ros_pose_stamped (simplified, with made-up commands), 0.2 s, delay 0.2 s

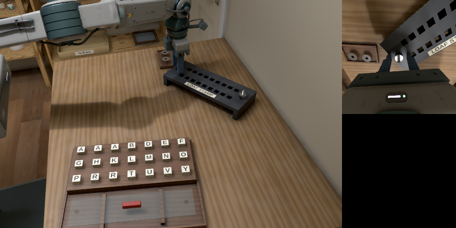R 746 -6 59, 0 0 -100, 0 -100 0, 42. Camera 448 -896 697, 21 70 -68, 95 -31 -2
pose: {position: {x: 0.7464, y: -0.0060, z: 0.0593}, orientation: {x: -1.000, y: 0.002, z: -0.001, w: 0.000}}
gripper: {position: 0.0419}

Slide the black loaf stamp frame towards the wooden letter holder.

pose: {position: {x: 0.7468, y: -0.0053, z: 0.0598}, orientation: {x: -1.000, y: 0.002, z: -0.002, w: 0.001}}
gripper: {position: 0.0129}
